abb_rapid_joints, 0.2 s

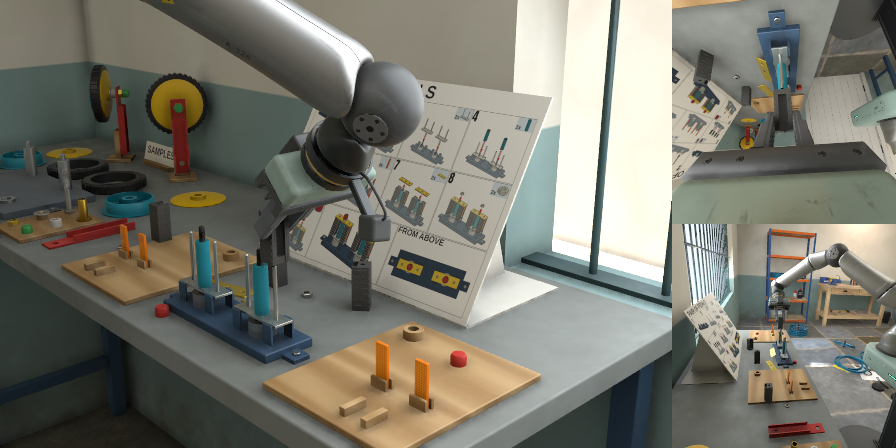R joints 50 53 6 71 27 93 38, 487 -305 915, 1 74 -67, -100 1 -1, 24. Torso joints 483. Camera -54 -1015 1196, 63 71 -30, 75 -67 -1
MoveAbsJ [49.8,53.0,5.8,70.5,27.4,92.7,37.6], vmax, fine, tool0;
g_MoveTo 23.7;
Set_torso [483.4];

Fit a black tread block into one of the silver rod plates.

MoveAbsJ [49.7,53.3,5.8,70.7,27.3,92.3,37.5], vmax, fine, tool0;
g_MoveTo 0.0;
